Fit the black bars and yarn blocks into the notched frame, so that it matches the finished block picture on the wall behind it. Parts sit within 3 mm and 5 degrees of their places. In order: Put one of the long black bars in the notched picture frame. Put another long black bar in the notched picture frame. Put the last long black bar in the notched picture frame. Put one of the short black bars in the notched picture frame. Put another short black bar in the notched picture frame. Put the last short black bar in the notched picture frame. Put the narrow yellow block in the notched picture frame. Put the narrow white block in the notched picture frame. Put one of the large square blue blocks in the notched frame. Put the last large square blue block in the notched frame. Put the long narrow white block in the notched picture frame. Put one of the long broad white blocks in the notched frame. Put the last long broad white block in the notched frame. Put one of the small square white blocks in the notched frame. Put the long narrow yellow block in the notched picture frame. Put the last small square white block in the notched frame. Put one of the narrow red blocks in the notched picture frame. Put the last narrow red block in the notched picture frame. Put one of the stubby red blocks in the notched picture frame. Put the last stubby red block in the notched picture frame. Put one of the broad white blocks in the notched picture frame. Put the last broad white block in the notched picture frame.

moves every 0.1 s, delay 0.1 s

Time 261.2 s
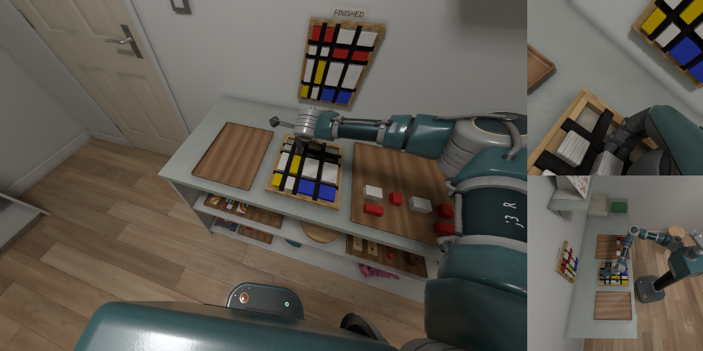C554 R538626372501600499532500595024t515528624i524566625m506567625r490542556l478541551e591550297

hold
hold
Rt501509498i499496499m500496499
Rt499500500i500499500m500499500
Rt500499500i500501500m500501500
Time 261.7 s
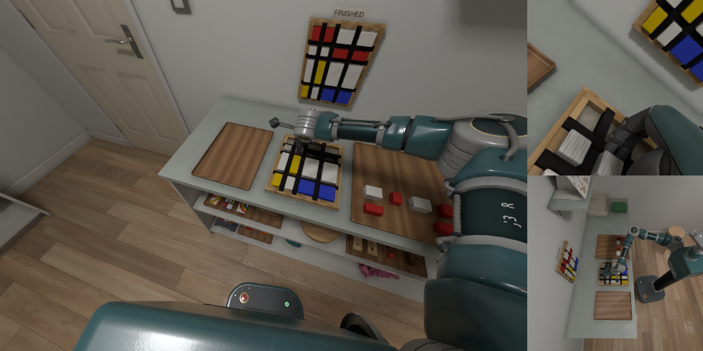C554 R538626372501600500532500595024t515528624i524567625m506567625r490542556l478541551e591551297

Rt500498500i500501500m500502500
R499500499t500498500i500502500m500502500
Rt500497500i500503500m500502500
R499498500
R499495500i500503500
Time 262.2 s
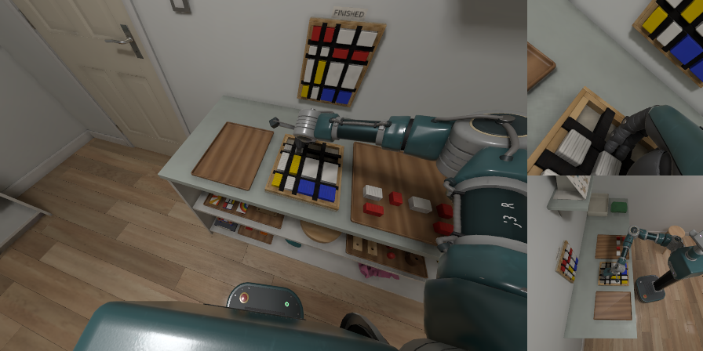C554 R538626372501600499532500595030t515525624i524570625m506570625r490542556l478541551e591551297

R499490499t500498500i500501500r500500501l500499501e501492499
R500487498r500499502l501498503
R504487493i500499500r500499506l501499505
R511490485r500499504
R520492476l500500502
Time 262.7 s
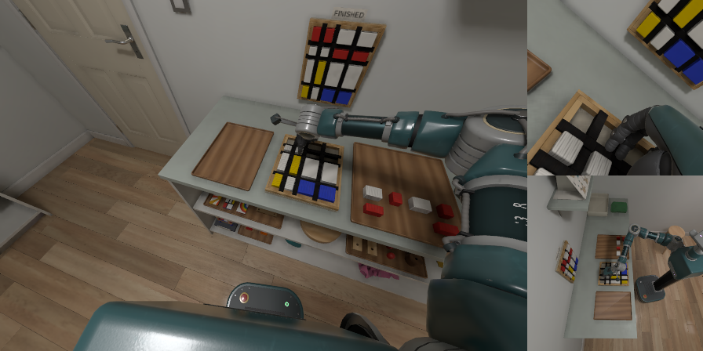C554 R539622370501600500532500595033t515523624i524571625m506571625r490541561l479539555e592548296

R526496468r500500502l500500502
R531499462499499500500e533497468
R534500458r500500502e536497461
R535500457r500500502l500500502e535499457
R536500457500500500500r500500502e534500452
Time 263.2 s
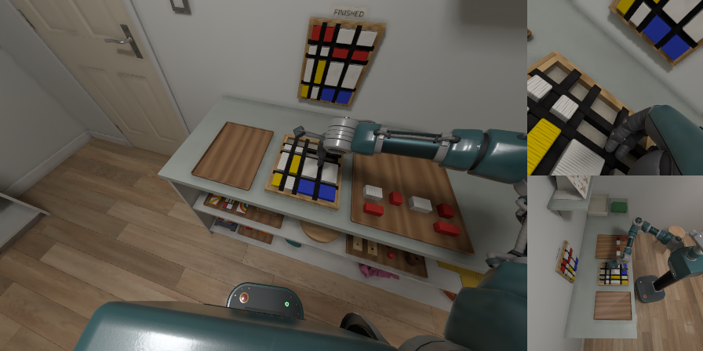C554 R557620349501600500531500595033t515522624i524571625m506571625r490541564l478539558e611546276

R536500457r500500502
R536500456l501500501
R535501456
R535500457
R533500460
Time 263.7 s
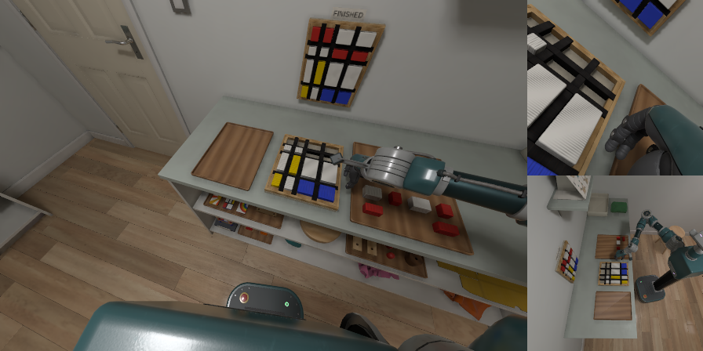C554 R576621326500600500531500595033t515522624i524571625m506571625r490541566l479539560e625549245

R530500463
R525501468
R521504474500500500500
R515508482
R509510488
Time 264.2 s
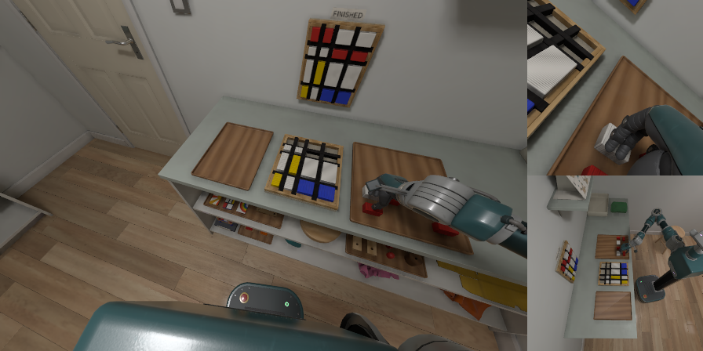C554 R588622312500600500531500595033t515522624i524571625m506571625r490541566l479539560e626553223

R503507494
hold
hold
hold
R499506499500499500500
R500512499500498500500
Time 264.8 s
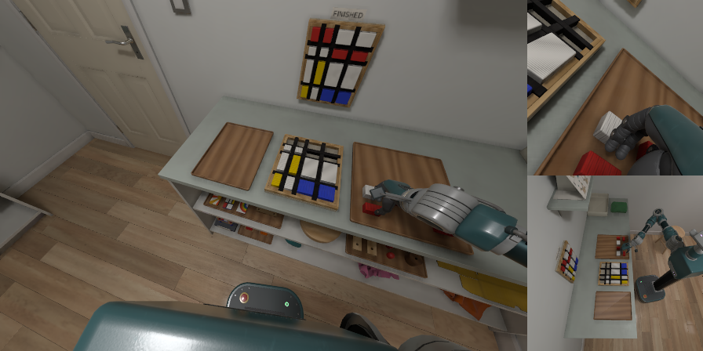C554 R590624310500600500531500595033t515522624i524571625m506571625r490541566l479539560e626554218

R500513499500498500500
R499510499
hold
hold
R499500499
